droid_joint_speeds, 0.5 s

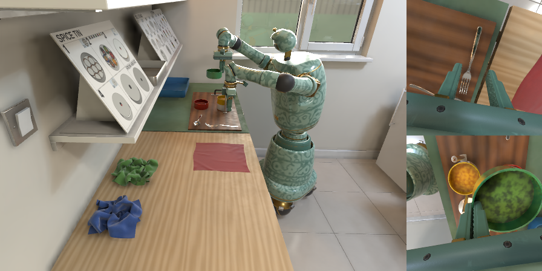R joints 138 20 -92 80 -110 129 -69, 547 -83 270, 1 0 -100, 100 -8 1, 2. L joints 128 39 -101 95 141 -109 79, 571 197 134, 0 -1 -100, 17 98 -1, 40. Torso joints 155. Base. Camera 984 1498 676, -18 -86 -47, -98 19 2

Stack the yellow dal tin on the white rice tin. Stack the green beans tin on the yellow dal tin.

[-0.02, 0.07, 0.17, 0.40, 0.06, -0.01, 0.39, 1.00, 0.00, 0.00, 0.00, 0.00, 0.00, 0.00, 0.00, 0.63, 0.000, 0.000, 0.000, 0.000]
